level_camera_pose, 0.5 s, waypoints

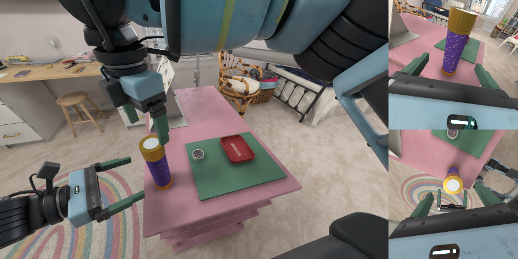R -104 187 215, 1 100 1, 77 0 -63, 100. L -165 324 173, 80 24 55, 57 1 -82, 110. Base. Head -15 42. Camera 435, 0 67 74, 100 0 0
R474547304501600501577500437100 L459581293580524555557501418110 B500500500 E500500

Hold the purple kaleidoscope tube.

R474551304501600501568500427091 L463582297580524556557501418099
